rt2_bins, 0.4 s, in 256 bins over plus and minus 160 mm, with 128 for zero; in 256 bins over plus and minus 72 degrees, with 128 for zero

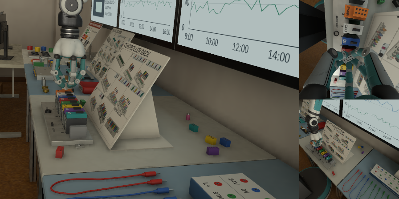R 254 -6 907, 1 0 -100, 72 -69 1, 10, tips 0 -17 146, 21 -7 146, 7 9 145, -6 9 145, -21 -7 146. Base. Camera 124 -1185 1160, 32 92 -24, 95 -31 9

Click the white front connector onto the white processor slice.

0 133 165 126 130 128 78 255 128 128 128 127 127 128 129 129 128 128 128 129 128 128 127 128 128 128
